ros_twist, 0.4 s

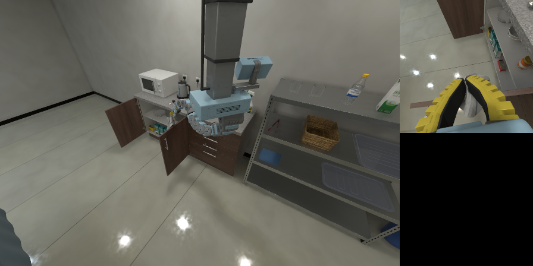R -182 705 970, -45 50 -74, 74 67 0, 1. Base. Camera -367 -715 1816, 27 74 -62, 94 -34 0

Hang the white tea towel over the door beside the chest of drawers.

twist: {linear: {x: 0.109, y: -0.138, z: -0.124}, angular: {x: -0.03, y: 0.00, z: -0.07}}
gripper: {position: 0.003}
cmd_vel: {linear: {x: 0.000, y: 0.000}, angular: {z: 0.000}}
